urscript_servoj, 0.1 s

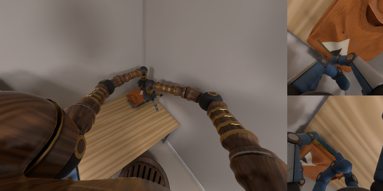R joints 3 71 -101 72 65 -69 -66, 708 160 136, 17 4 -99, -78 62 -10, 66, tips 0 -73 181, 140 0 161, 0 12 179, 26 0 113. L joints 29 64 -84 53 66 -77 -13, 849 260 118, 2 -2 -100, -79 62 -3, 33, tips 0 -4 169, -26 0 114, 0 -57 179, -139 0 161. Torso joints 493. Base. Head 18 50. Camera 113 27 953, 61 20 -77, 31 -95 0
servoj([0.0496, 1.2426, -1.7580, 1.2603, 1.1429, -1.2104, -1.1529]) # right
rq_move(169) # right
set_thumb([0.000, -0.073, 0.181]) # right
set_index([0.140, 0.000, 0.161]) # right
set_middle([0.000, 0.012, 0.179]) # right
set_ring([0.026, 0.000, 0.113]) # right
servoj([0.4984, 1.1204, -1.4625, 0.9164, 1.1500, -1.3488, -0.2307]) # left
rq_move(211) # left
set_thumb([0.000, -0.004, 0.169]) # left
set_index([-0.026, 0.000, 0.114]) # left
set_middle([0.000, -0.057, 0.179]) # left
set_ring([-0.139, 0.000, 0.161]) # left
set_torso([0.493])
set_base([0.000, 0.000, 0.0000])
set_head([0.3134, 0.8730])

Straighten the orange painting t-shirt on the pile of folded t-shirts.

rq_move(155) # right
set_thumb([0.000, -0.084, 0.179]) # right
set_ring([0.026, 0.000, 0.114]) # right
servoj([0.4915, 1.1153, -1.4626, 0.9038, 1.1457, -1.3420, -0.2345]) # left
rq_move(212) # left
set_ring([-0.140, 0.001, 0.160]) # left
set_base([0.000, 0.000, 0.0002])
